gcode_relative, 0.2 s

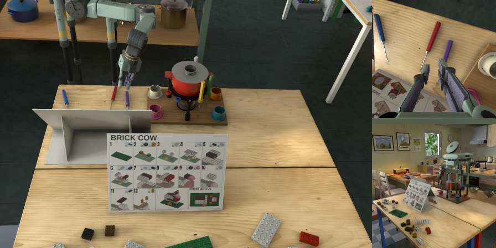R 699 246 116, 3 -25 -97, -30 92 -25, 21. Base. Camera 1950 341 1139, -69 12 -71, 8 99 9

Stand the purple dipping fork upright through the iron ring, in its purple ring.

G91 G1 X0.4 Y6.8 Z-23.4 A5.8 B-1.9 C-5.0 S20.7
